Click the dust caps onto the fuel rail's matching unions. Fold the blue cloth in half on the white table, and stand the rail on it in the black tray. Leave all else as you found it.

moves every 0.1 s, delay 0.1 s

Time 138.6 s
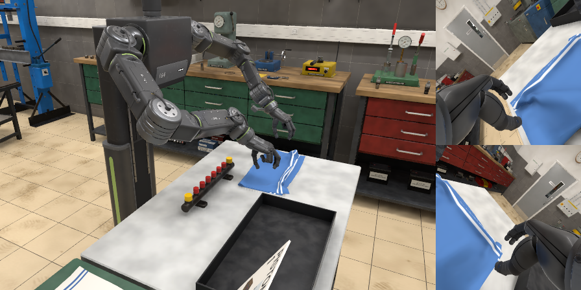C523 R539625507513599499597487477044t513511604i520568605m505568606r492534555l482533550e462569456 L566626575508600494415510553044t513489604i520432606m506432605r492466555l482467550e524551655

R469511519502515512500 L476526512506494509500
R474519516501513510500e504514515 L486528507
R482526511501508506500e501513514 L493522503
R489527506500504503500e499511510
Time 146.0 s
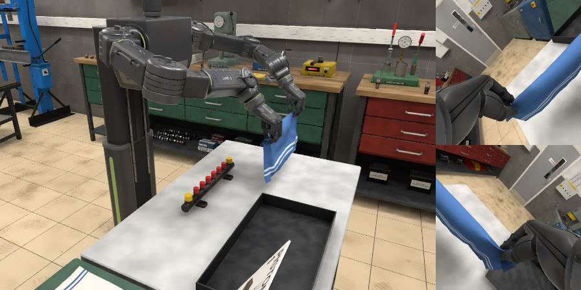C523 R543594493500600500594500466000t511530606i520541605m505544605r491536547l482535542e467539446 L576594557500600500418500557001t512471605i520458605m505457606r491464547l482465543e536544643

hold
R499499500
hold
hold
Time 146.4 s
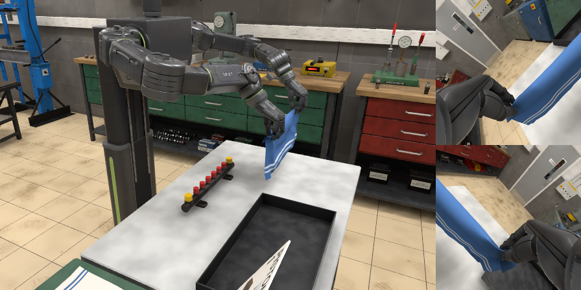C523 R543593492500600500594500467000t511530606i520541605m505544605r491536547l482535542e467538446 L576592556500600500418500558001t512471605i520458605m505457606r491464547l482465543e537544643

B500499500
B500493498
B500482493
B499469488
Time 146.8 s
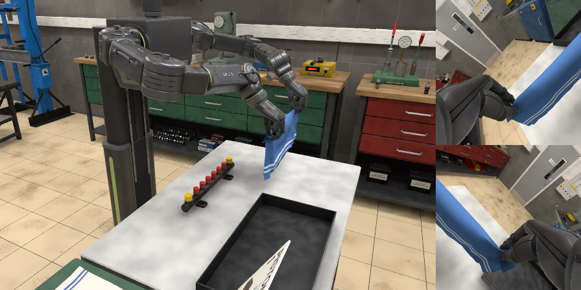C523 R542592489500600499594500466000t511530606i520541605m505544605r491536547l482535542e464538443 L575593553500600499419500558001t512471605i520458605m505457606r491464547l482465543e536544639

B499456483
B499446479
B499439476
B498436475
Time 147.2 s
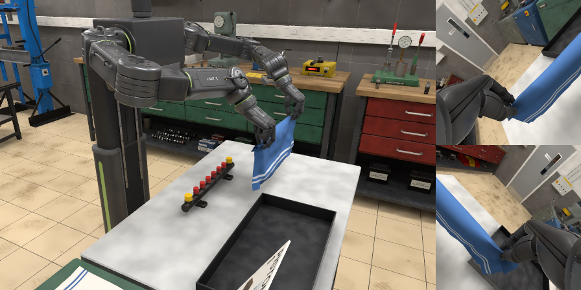C523 R529593467501600500592500462000t511530606i520541605m505544605r491536547l482535542e446538422 L565592529500600500422500562001t512471605i520458605m505457606r491464547l482465543e530544614

B498435475
B498437476
B498442478
B499450480
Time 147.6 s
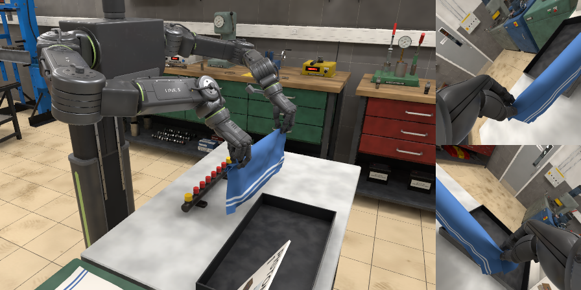C523 R506593434501600500589500455000t511530606i520541605m505544606r491536547l482535542e424538400 L547592493501600500427500568001t512471605i520458605m505457606r491464547l482465543e520544585

B499460484
B500472489
B500486495
hold
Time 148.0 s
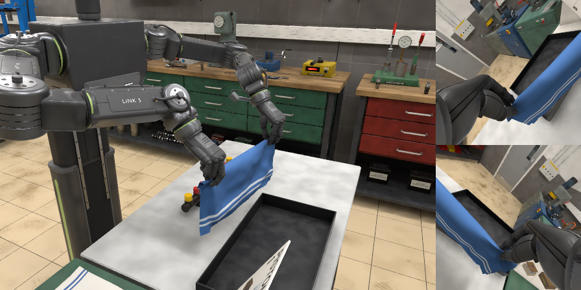C523 R495593420501600500587499452000t511530606i520541605m505544606r491536547l482535542e413538389 L538592478501600500429500571001t512471605i520458605m505457606r491464547l482465543e514544571

hold
hold
hold
hold
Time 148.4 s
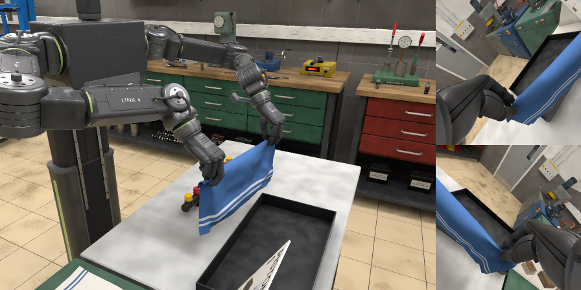C523 R496593422500600500588500452000t511531606i520541605m505544606r491536547l482535542e412538389 L539593479500600500429500571001t512471605i520458605m505457606r491464547l482465543e515544571

hold
R508499489500498500500 L505499491500499500500
R519499479500496499500 L512500482500498500500
R530499464500494499500 L520500470499496499500
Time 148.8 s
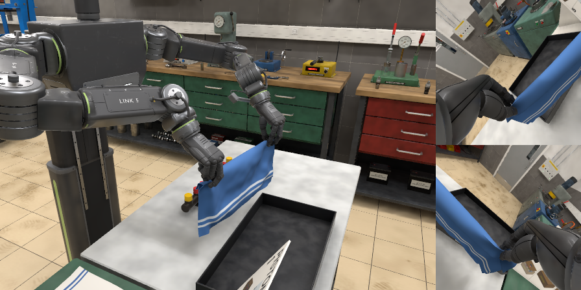C523 R498592418501600500588500453000t511531606i520541605m505544606r491536547l482535542e413538389 L540593476500600500429500570001t512471605i520458605m505457606r491464547l482465543e516545568

R536500455500493499500 L524499462499495499500
R540500450499493498500e514498507 L526498459499495498500
R541499449499493497500e520497510 L527498458499495498500
R541498450499492497500 L528498459499494498500
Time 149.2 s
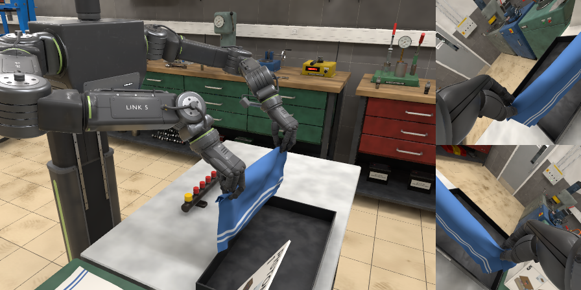C523 R510593404501600500592499460000t511531606i520541605m505544606r491536547l482535542e417537391 L548593464501600500425501566001t512471605i520458605m505457606r491464547l482465543e519548553

R542498451499492497500 L529498459498494497500
R543498454497494492500 L531499461495495494500
R543499459495497487500 L533499465492496489500e499504463
R539499468494500483500 L534499472490496485500
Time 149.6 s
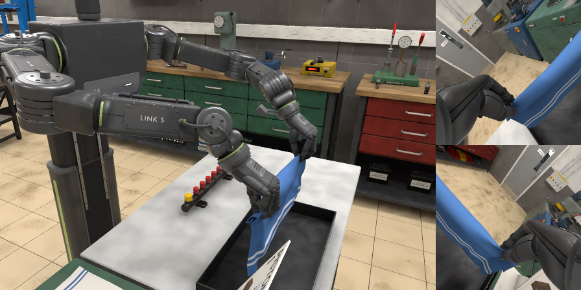C523 R527593385508600498595492469000t511531606i520541605m505545606r491536547l482535542e427540398 L561593448506600495421508561001t512471605i520458605m505457606r491464547l482465543e519549538

R534499477493501481500 L532498480488497483500
R525499485494502483500 L525499487490498485500
R517499491495502487500 L518499492492498489500
R509499496497501492500 L509499496495499493500
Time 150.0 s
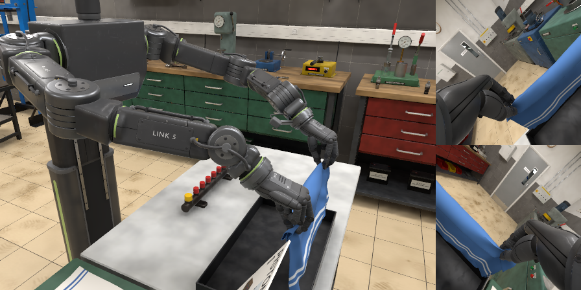C523 R538593378526596491591473469000t511531606i520541605m505545606r491536547l482535542e432544403 L571593441523596484422527556001t512471605i520458605m505457606r491464547l482465543e518552533

L503499498
hold
hold
L499499501
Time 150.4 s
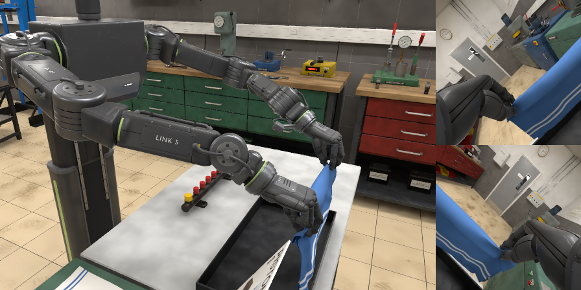C523 R540593377529595490590469469000t511531606i520541605m505545606r491536547l482535542e433544404 L572593441525595482423531555001t512471605i520458605m505457606r491464547l482465543e517552533

hold
hold
R497499502 L499499501
hold
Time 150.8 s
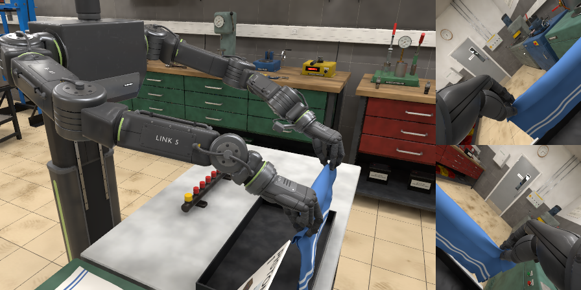C523 R540593377529595490590469469000t511531606i520541605m505545606r491536547l482535542e433545404 L572593441525595482423531555001t512471605i520458605m505457606r491464547l482465543e517552533

R496499502 L499499501
hold
L499499501
hold
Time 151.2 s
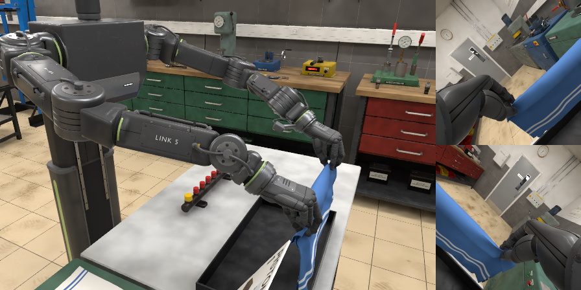C523 R539593377529595490590469469000t511531606i520541605m505545606r491536547l482535542e433545404 L572593441526595482423531555001t512471605i520458605m505457606r491464547l482465543e517552533

hold
R499508502500500499500 L500508501499500499500
R499519503500500498500 L500519502
R496533505500501500500 L496533504500500500500
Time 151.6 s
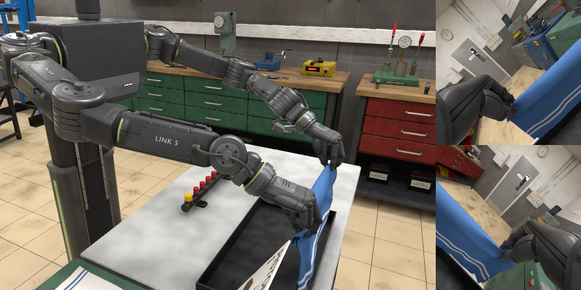C523 R540596377530595490590468469000t511531606i520541605m505545606r491536547l482535542e433546405 L573595441526595481423532555001t512471605i520458605m505457606r491464547l482465543e517554533

R491539507501500502500 L491540506502500502500
R482542510502500507500e499515505 L483543510504500506500e495513499
R475540513503500510500e494511499 L476540512506500509500
R469536516504501513500 L470536515508499511500
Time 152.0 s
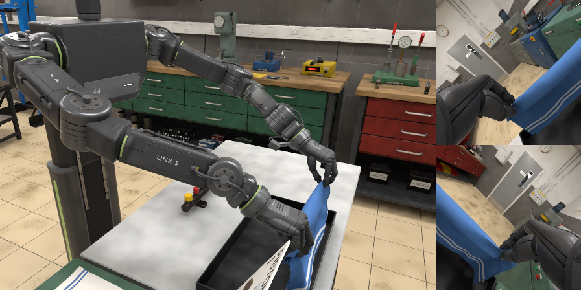C523 R535610380524597492591475468000t511531606i520541605m505545606r491536547l482535542e433552407 L568610444521597485421525556001t512471605i520458605m505457606r491464547l482465543e515559534

R465533518505502515500 L467533516509498513500
R463531519506502516500 L465531517509498514500
R463529519506502516500 L464530517509498514500
R464528519506502515500 L465528517509498514500
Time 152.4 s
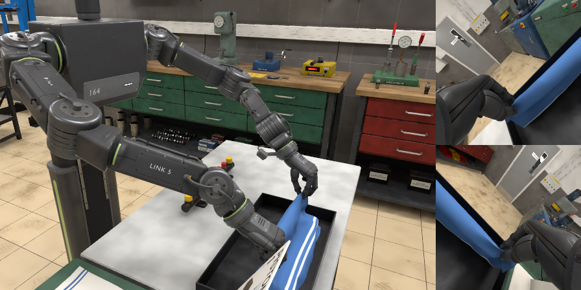C523 R523622386506600498593493465000t511531606i520541605m505545606r491536547l482535542e428554403 L556622450506600496417507556001t512471605i520458605m505457606r491464547l482465543e514562537

R465526517505502515500 L466527517509498513500
R468525516505502514500 L469525515508498513500
R471523515505502513500e498504500 L471524514507498512500
R474523514505502512500 L474523512507498511500e497505497
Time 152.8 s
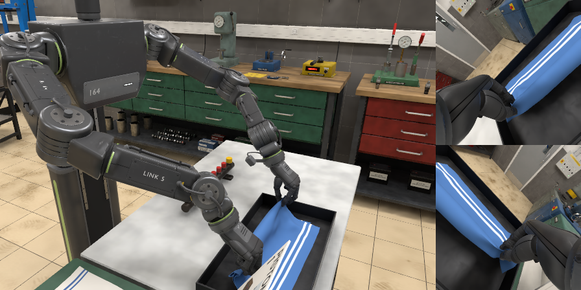C523 R512632392490599504592511462000t511531606i520541605m505544606r491536547l482535542e424557402 L545631456490599506416489554001t512471605i520458605m505457606r491464547l482465543e513565538

R477522512505502511500 L477523511506498510500
R486522507503502508500 L487522507505498507500
R495520502 L496520502
R501515500 L502515499
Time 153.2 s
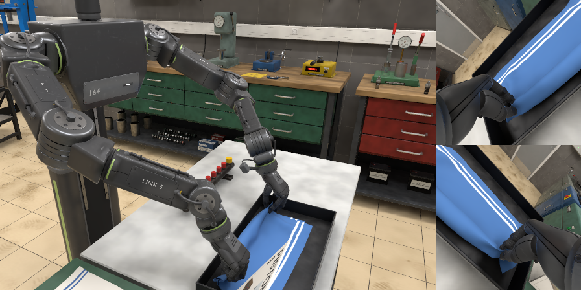C523 R506640395480598509589522461000t511531606i520541605m505544606r491536547l482535542e425559404 L540640459481597512417477551001t512471605i520458605m505457606r491464547l482465543e511567536

R502511499 L502510499
L501506500
hold
hold
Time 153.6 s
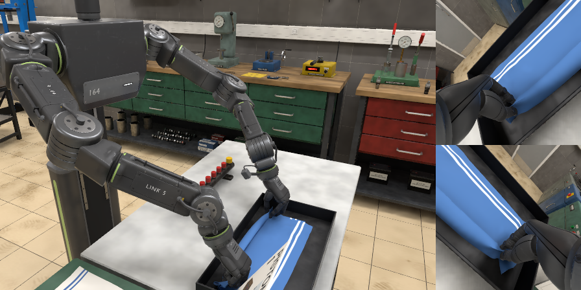C523 R507642395480598509589522461000t511531606i520541605m505544606r491536547l482535542e427561406 L540642459481597512417477551000t512471605i520458605m505458605r491464547l482465543e510568534

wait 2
R497500501t502515495i499497498m500496497l500500501 L498499501t501487496i499505498m500503498
R496500501t502504498i500506501m500504499r500500502l501499503 L497500502t501497498i500496500m500495499r500500502l500500501
R496500501t501492499i501516501m500513500r500497505l501498506 L497500502t501507499i501485500m500485500r501503505l500501504
R496500501t501488498i501518500m500515500r500498507l500499504 L497500502t500511499i501482500m500483500r500501505l501502506
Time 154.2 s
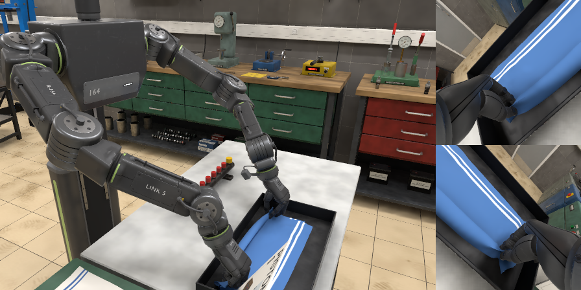C523 R507642395480598509589522461002t512530606i520543606m505547605r491536548l482535544e427561406 L540642459481597512417477551003t512471605i521456605m506455605r491464548l482465543e510568535

R496500501t500486499i500518499m500515500l500499505 L497499502t500513500i499483499m499485500r500501503
R496500501t500492499i499517498m500508500r500500504l500499502 L497499502t500507500i498487499r500500502l500501503
R496500501t500497500i498514498l500499502 L497500502i498490499m500494500r500500502
Ri499511499m500503501 Lm500496501l500500501
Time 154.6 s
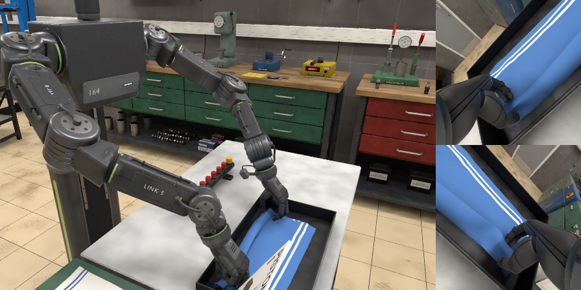C523 R506642396480598509589522461031t512518604i519562604m505561604r492534555l482533549e426561405 L539642459481597512417478551032t513482604i519438604m505439604r492466553l482467549e510568536

R496501501 L497500501r500500502
R496501502t500502500i500506501 L497500502i500497501
Rt500507499i501500502m500499500r500500499 Li500499502m500499502
R497499501t501511498i501496502m500496500r500500497l501500498 L498499501i500501502
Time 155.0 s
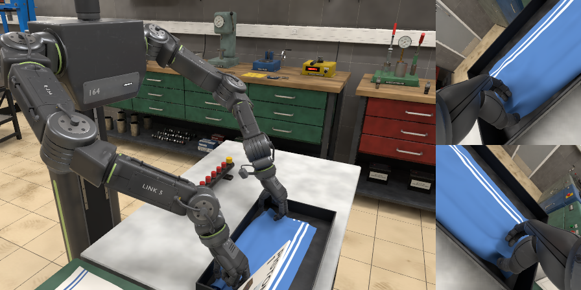C523 R505642396480598509590522461033t513519604i519567603m505563605r492534556l482533550e425561404 L538642460481597512417478551035t513482604i519434604m505437605r492466555l482467550e510568536

R497492501t501510498i501495501m500495499 L498492501500500500500i500502501m500501501
R498482501i500495500 L498482501i501502501m501502501
R499473501t500504500i500496500m500497500r500500498l501500498 L499473501i501503500
R498468501t499489502m500503501r500500502l500500502 L499469501m500502499
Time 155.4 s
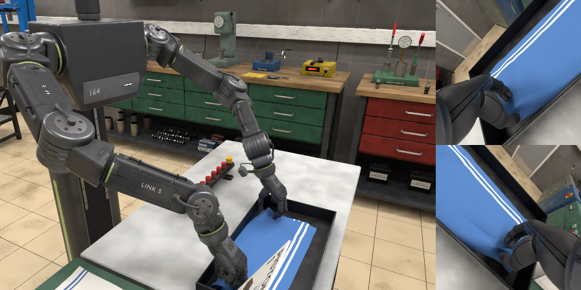C523 R505639396480598509589522461018t514529602i520562605m505558604r492534553l482533548e423558401 L538638460481598512417478551033t513482604i520436606m505438606r492466555l482467550e512567538

R498469501i500499501r500500502l500500502 L498470500i500503499
R499473501m500503501 L499473500e507487502
R499482500r500500501l500500501 L499482500
Rr500500501
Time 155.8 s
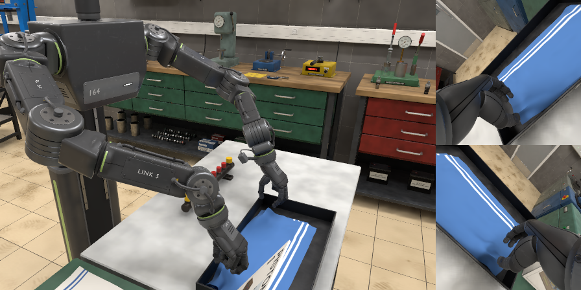C523 R504629396480598508589522461029t512519604i520560606m505561605r492534555l482533550e421554398 L538629460481598512417478551031t513482604i520440605m505439605r492466555l482467550e514563540

hold
L499499501
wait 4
R500500500
hold
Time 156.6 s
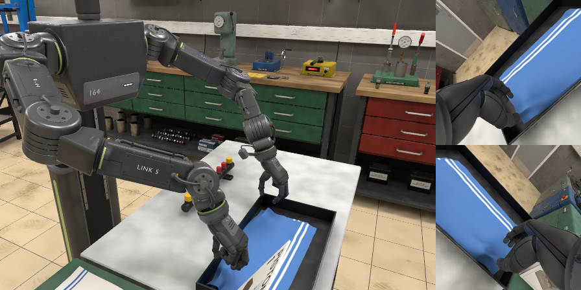C523 R505628396480598509589522461030t512518604i520560606m505561605r492534555l482533550e421553398 L538627460481597512417478551031t513482604i520440605m505439605r492466555l482467550e514562540

hold
hold
R497485506t500498500i500503500m500503500e499490496 L498486504t500503500i500496500m500496500
R493473513500499499500t500494500i500507500m500507500e495484490 L495475510t500506500i500493500m500494500
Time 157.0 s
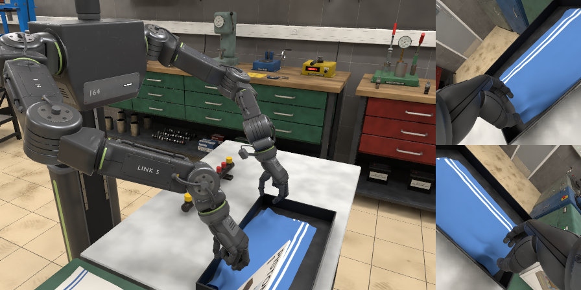C523 R505627396480598509589522461031t512518604i520561606m505561605r492534555l482533550e421553397 L538627460481597512417478551032t513483604i520439605m505439605r492466555l482467550e514562541

R486471530500497498500m500506500e489485487 L490472526499502499500m500494500
R479481547499496497500e485491488 L483480542498504498500
R474491560499495496500 L479490554498505497500
R473497564499495496500 L478496559498504497500
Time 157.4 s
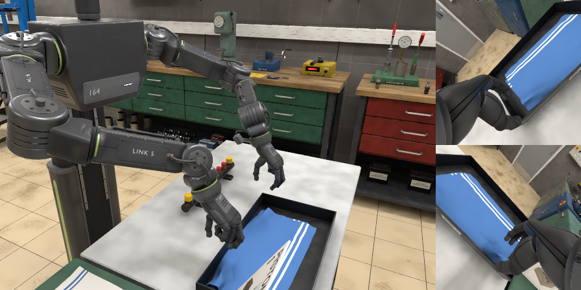C523 R499619410483598507592518464042t512512604i520567606m505567605r492534555l482533550e416549393 L534619472484598511418481554043t513488604i520433605m505433605r492466555l482467550e515557555

R473499565499495496500 L478499560498504498500
R472501564499495497500 L478500560498504498500
R472500564499495497500e504511506 L477500559498505498500
R472500564500495496500e507513509 L477500559498505497500
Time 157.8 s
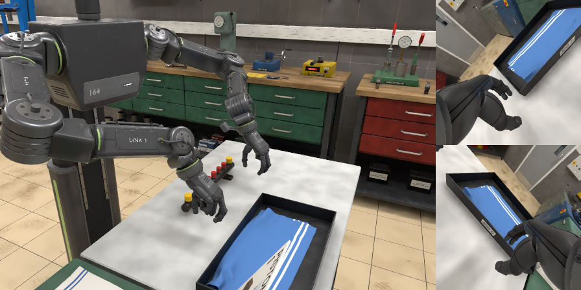C523 R491619432487599504594513470042t512512604i520567606m505567605r492534555l482533550e415552394 L527619493488599508420486559043t513488604i520433605m505433605r492466555l482467550e510552577

R473500564500495496500e511514512 L477500560498505497500
R473500564499495496500e515516516 L477500560498504497500
R473502563499495496500e524508519 L476500560498504498500
R474505559499495496500e532498522 L477500559498504498500
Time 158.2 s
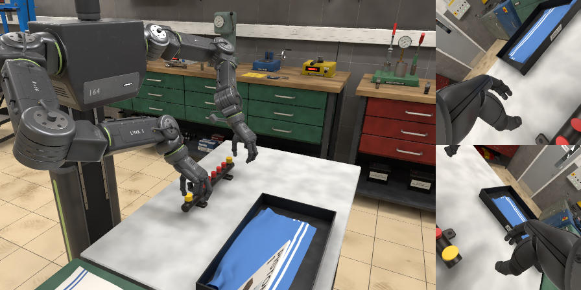C523 R482619455493600502597508475042t512512604i520567606m505567605r492534555l482533550e420557398 L520619514493600506423491563043t513488604i520433605m505433605r492466555l482467550e500540595

R480516544e532493521 L477503558498505498500
R487524526499498499500e523498518 L479508554498505497500
R494521511e511503511 L483517539
Re504502505 L489522523
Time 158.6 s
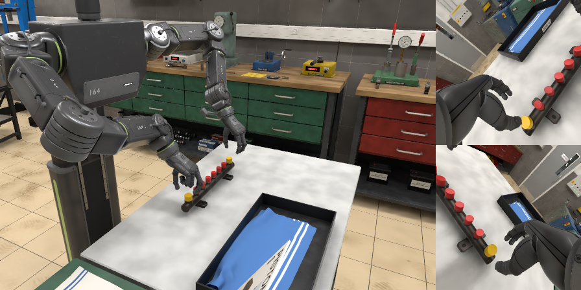C523 R477626467495600501597505478042t512512604i520567606m505567605r492534555l482533550e429556405 L513623534497600503426496568043t513488604i520433605m505433605r492466555l482467550e491528604

L495518509
L498510503
hold
hold
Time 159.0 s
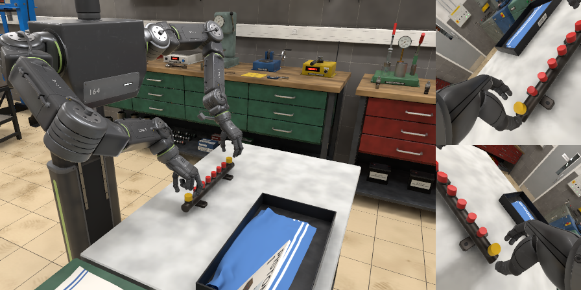C523 R477627467495600501597505478042t512512604i520567606m505567605r492534555l482533550e429556405 L513626535496600503427495568043t513488604i520433605m505433605r492466555l482467550e491529604

hold
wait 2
R499500499 L499499499
L499499499
L499499499
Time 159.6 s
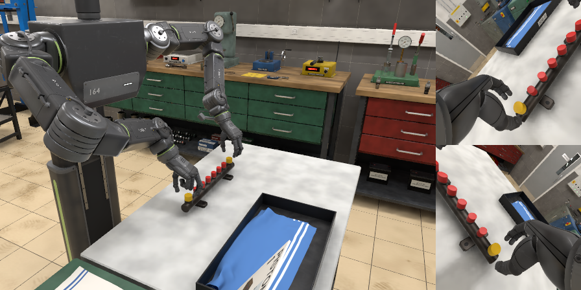C523 R477627467495600501597505478042t512512604i520567606m505567605r492534555l482533550e429556405 L513626535496600504426495568043t513488604i520433605m505433605r492466555l482467550e492529604

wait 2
R499510501 L500511500
R499522502 L500522501500501500500
R499531503 L500532502
R499533502500501499500e499518510 L500533503
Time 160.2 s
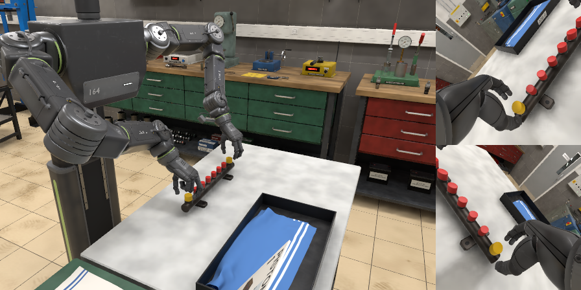C523 R477631468494600501597506478042t512512604i520567606m505567605r492534555l482533550e428560407 L513631535496600504427495568043t513488604i520433605m505433605r492466555l482467550e494533602

R499531502 L500531502
R499526501 L499526502
R499516501 L499516501
L498507500
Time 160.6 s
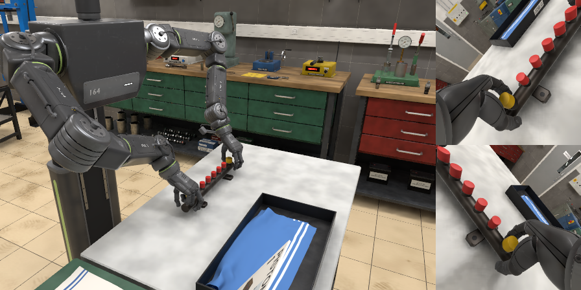C523 R477643468495600501597505477042t512512604i520567606m505567605r492534555l482533550e428566410 L513643536496600504427495568043t513488604i520433605m505433605r492466555l482467550e496540599

hold
hold
hold
Rt500504500i500497500m500497500 Lt500496500i500502500m500503500
Rt500506500i500495500m500495500 Lt500494500i500505500m500505500
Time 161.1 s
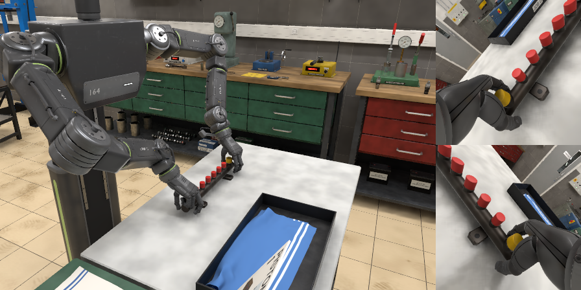C523 R477643468495600501597505477042t512512604i520567606m505567605r492534555l482533550e428566410 L513643536496600504427495568042t513488604i520433605m505433605r492466555l482467550e496540599

Ri500495500m500495500
Rt500505500i500494500m500495500 Lt500496500i500505500m500505500
Rt500504500i500494500m500495500 Lt500496500i500505500m500505500
Rt500504500i500494500m500495500 Lm500505500
